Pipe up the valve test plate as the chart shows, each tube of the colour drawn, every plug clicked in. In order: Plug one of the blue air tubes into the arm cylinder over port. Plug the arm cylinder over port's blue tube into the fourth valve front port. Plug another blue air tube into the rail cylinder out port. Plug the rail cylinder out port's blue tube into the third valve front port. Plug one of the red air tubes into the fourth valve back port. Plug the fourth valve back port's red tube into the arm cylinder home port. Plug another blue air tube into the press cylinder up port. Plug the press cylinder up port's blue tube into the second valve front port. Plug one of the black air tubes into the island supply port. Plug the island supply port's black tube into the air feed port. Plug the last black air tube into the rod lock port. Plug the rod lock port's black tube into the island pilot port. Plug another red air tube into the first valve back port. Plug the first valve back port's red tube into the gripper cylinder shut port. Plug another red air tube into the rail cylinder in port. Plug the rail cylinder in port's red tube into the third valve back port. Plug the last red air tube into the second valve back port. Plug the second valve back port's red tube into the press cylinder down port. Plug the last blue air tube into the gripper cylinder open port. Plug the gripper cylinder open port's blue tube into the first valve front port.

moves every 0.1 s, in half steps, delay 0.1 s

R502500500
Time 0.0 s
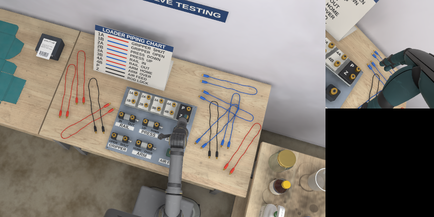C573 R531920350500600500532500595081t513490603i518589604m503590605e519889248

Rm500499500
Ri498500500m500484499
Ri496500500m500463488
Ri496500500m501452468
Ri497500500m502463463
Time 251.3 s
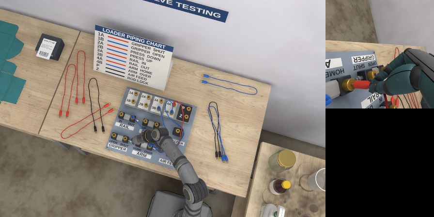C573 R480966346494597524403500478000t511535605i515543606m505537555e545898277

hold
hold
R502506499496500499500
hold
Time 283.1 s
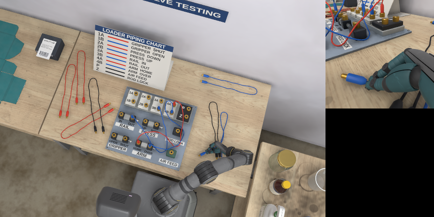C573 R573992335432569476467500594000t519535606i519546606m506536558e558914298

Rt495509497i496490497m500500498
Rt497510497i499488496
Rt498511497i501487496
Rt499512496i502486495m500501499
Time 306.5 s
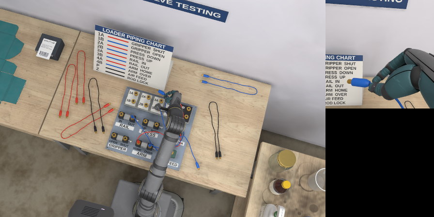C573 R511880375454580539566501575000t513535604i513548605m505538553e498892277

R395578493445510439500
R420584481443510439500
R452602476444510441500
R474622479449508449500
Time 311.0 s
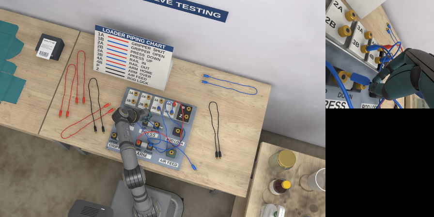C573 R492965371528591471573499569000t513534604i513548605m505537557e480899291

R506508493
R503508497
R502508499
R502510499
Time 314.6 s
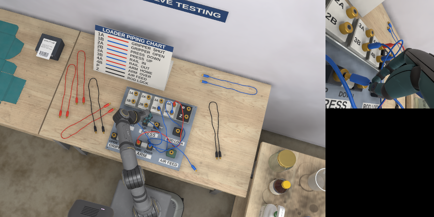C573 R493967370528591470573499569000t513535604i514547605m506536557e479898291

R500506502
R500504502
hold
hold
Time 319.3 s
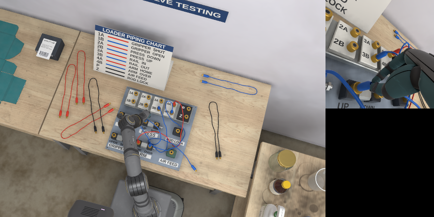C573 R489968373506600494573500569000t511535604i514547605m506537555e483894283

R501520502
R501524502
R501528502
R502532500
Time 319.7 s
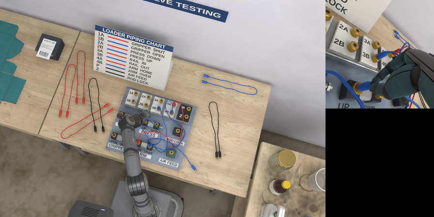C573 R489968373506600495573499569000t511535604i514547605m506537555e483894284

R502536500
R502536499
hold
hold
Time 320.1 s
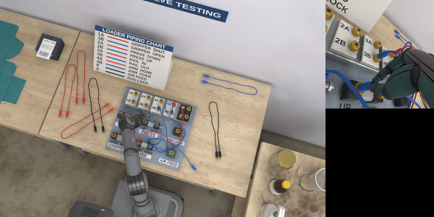C573 R489970373506600495573499569000t511536604i514547605m506537555e483894284

hold
hold
hold
R502520500t502502499i500497499m500499501
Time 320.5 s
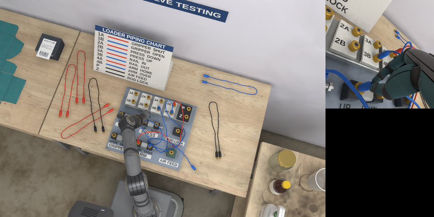C573 R489970373506600495573499569000t511536604i514547605m506537555e483894284

R502512500t502497500i500501500m500500502
R502504500t502492501i499504501m500498504
R500494500500500502500t502491501i499506501m500498504
R491474510505498503500t502491501i499505500m500499504
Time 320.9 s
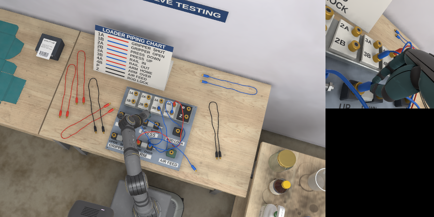C573 R489970373506600494573500569000t511533603i514548605m506537557e483894284

R483450519514496503500
R483426519516490502500t500498500i500501500
R491414512511484498500m500501501
R510430494490472489500t500501500
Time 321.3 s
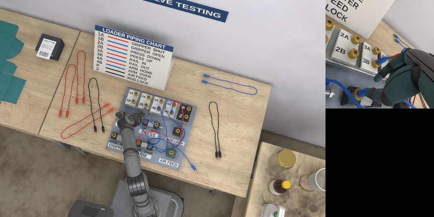C573 R486964375505600499571497570007t513525604i513553605m506536561e484894282

R527458482470464478500
R538486470454456470500
R543498467446452469500
R544502463441450471500
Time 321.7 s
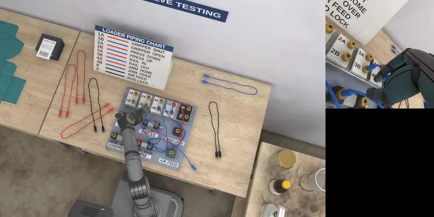C573 R488955374512599494560498580006t513526604i513553605m506536562e485892280

R547504460438450475500
R550504456437450479500
R554504453437452481500
R554504453435452487500
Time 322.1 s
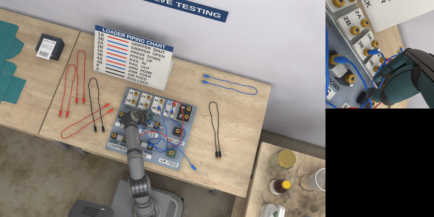C573 R497955366535587466535521591006t513526604i513553605m506536562e486893281

R555504451435450489500
R555506451433450494500
R555506451433450498500
R555504451434452503500
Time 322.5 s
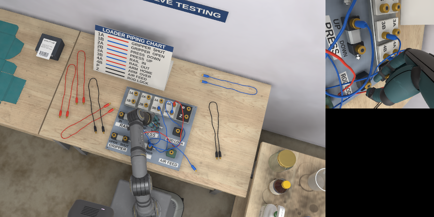C573 R506955358552569450513551585006t513526604i513553605m506536562e488893283

R555504451435452507500
R555502449435452513500
R553504449436452518500
R556502448435452522500
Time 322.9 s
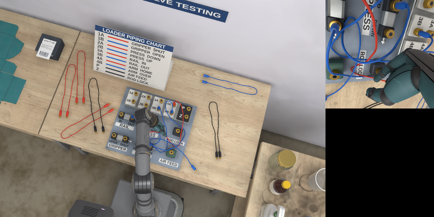C573 R514955351564553444494576565006t513526604i513553605m506536562e490894285

R556502448438452526500
R556502448439454531500
R556500448442456537500
R556500448445458542500
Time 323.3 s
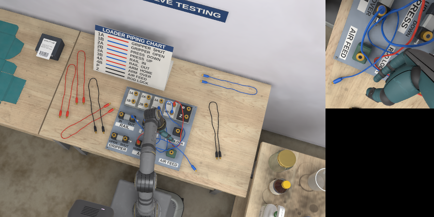C573 R523956342573542446471591530006t513526604i513553605m506536562e493895286

R557498450448458547500
R555498451451458550500
R552498455456458553500
R545498459461458559500
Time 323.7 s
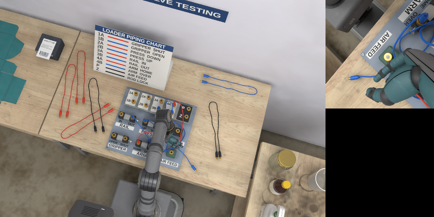C573 R533956333575544452444582489006t513526604i513553605m506536562e497896288

R542502463465458561500
R537510468468460564500
R533524473470462567500
R529548480468466566500
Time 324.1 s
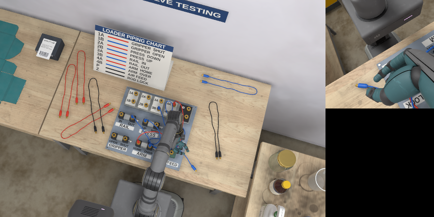C573 R539956327569559458428555459006t513526604i513553605m506536562e501897289

R524574485466472566500
R516600494465480553500
R511614498468490540500
R504606501473496526500
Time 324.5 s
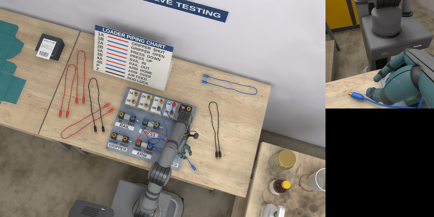C573 R543967324552573456423518439006t513526604i513553605m506536562e508903296

R502588500480498516500
R500554500
R500526500495500503500
R500508500
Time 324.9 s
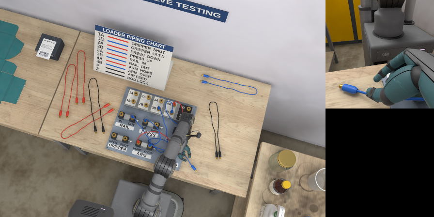C573 R543981324544572447423501437006t513526604i513553605m506536562e513913305

hold
hold
hold
R508504492503500503500
R517512481505498503500
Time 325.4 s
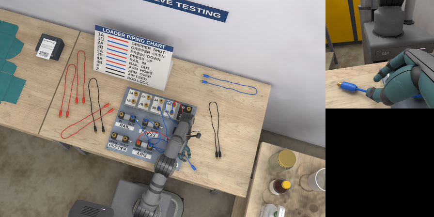C573 R543983324544572446423500437006t513526604i513553605m506536562e513914305

R523524471509498506500
R526530467509498506500
R521530474507500506500
R514524483
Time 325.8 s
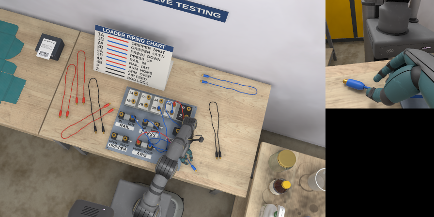C573 R546986321542575449423500436006t513526604i513553605m506536562e515913303

R506516491
R503508497
hold
hold
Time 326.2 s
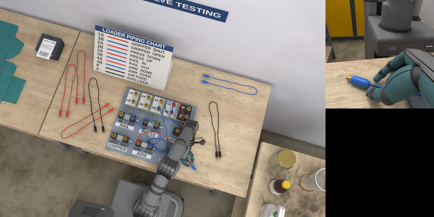C573 R548989318541577450423500436006t513526604i513553605m506536562e516913303

hold
R500500500
R500502500t500502500i500497500
Rt500504500i500495500
hold
Rt500504500i501495500
Rt500504500i501495500
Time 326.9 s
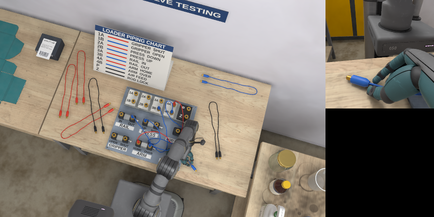C573 R548990319541577451423500436001t513529604i513549606m506536562e516913303

Rt500504500i501495500
Rt500504500i501495499
Rt500505500i501494499
Rt500506499i501494498
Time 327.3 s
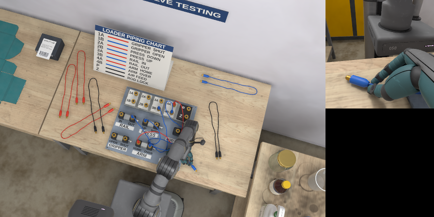C573 R548990319541577450423500436000t513532605i514545606m506536562e516913303

Rt500506500
Rt500504499i500495499
Rt500508497i501491497m500500499
Rt501512495i502486495m500500497
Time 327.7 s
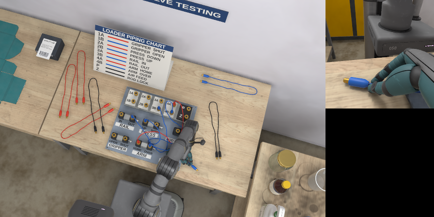C573 R548990318541577450423500436000t513533606i514546606m506536562e516913303

hold
Rm500500497
Rm500500497
hold
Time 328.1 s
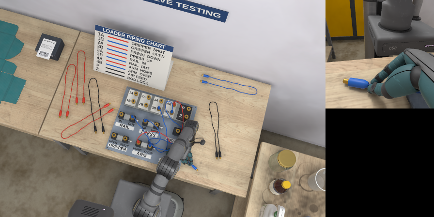C573 R548990319541577450423500436000t513532605i514544606m506537558e516913303

Rm500500497
hold
Rm500500497
hold
R500486500502500499500
R500460500507498496500m500501499
R500426498517498490500
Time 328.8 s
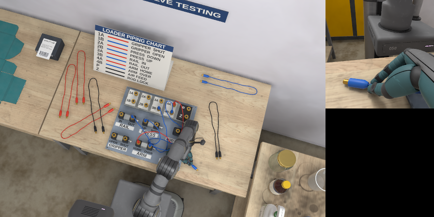C573 R548989319541577451423501436000t513532605i514544606m506537554e516913303

R499394496524498485500m500501499
R497370497536502480500
R491354502548508479500
R482356514561514478500
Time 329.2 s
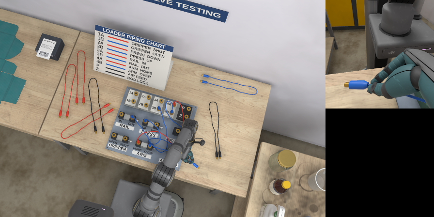C573 R547973319548579463424516437000t513532605i514544606m506538553e511903294

R472370532570518482500
R455396557575518489500
R437424582575516497500
R423448605568512506500
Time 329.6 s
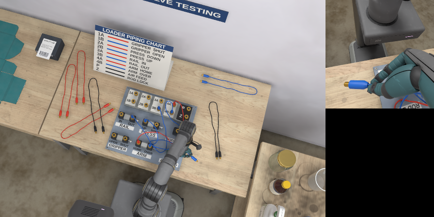C573 R543953325554584490422545456000t513532605i514544606m506538553e502892277

R414470619561510512500
R410484629553510519500
R407494632546510523500
R406498634543512527500
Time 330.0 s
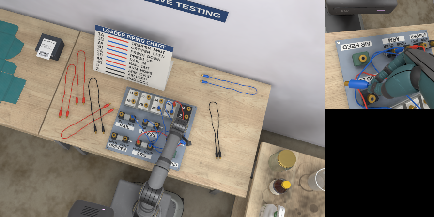C573 R529947345549586515417551478000t513532605i514544606m506538553e498891273

R406502634539512528500
R408502634538516532500
R409502632535516533500
R408500634532520537500
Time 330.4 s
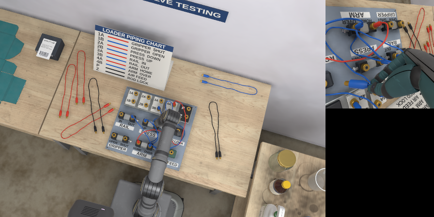C573 R513947366537588531409541495000t513532605i514544606m506538553e500893280

R408500634530522538500
R408504634529528544500
R411508631527534550500
R426530612517536547500
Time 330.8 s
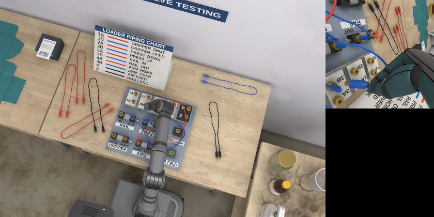C573 R498947388523588541403520512000t513532605i514544606m506538553e501897290

R450564581503530538500e501542556
R472590547492520525500
R491594522487510513500
R498570508488504505500
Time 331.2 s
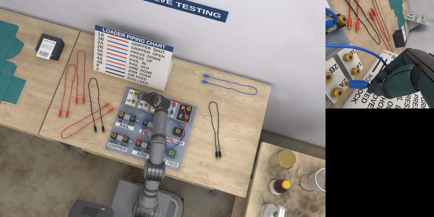C573 R489957401512591540404500528000t513532605i514544606m506538553e502904299

R502540500
hold
hold
hold
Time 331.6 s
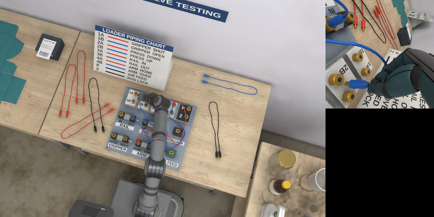C573 R489964401511592536404500529000t513532605i514544606m506538553e502907302

R500500500
hold
hold
hold
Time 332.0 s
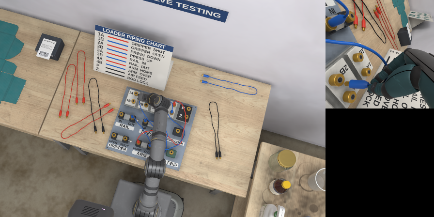C573 R489964401511592536404500529000t513532605i514544606m506538553e502907302

R500500500
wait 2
R501500504484500506500
R502502509469500511500
R505506514458500513500
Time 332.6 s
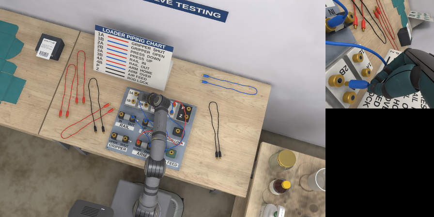C573 R489964401509594533404499529000t513532605i514544606m506538553e502907303

R506508516456500512500
R505506514463500510500
R502506507476500507500
hold
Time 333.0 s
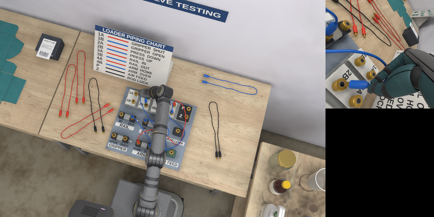C573 R489965403504599513404500529000t513532605i514544606m506538553e503923315

hold
hold
hold
hold
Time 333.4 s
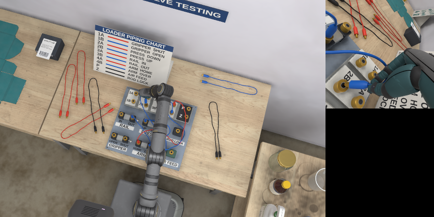C573 R489966403502600508404500529000t513532605i514544606m506538553e502929318

hold
R504496499
hold
hold
hold
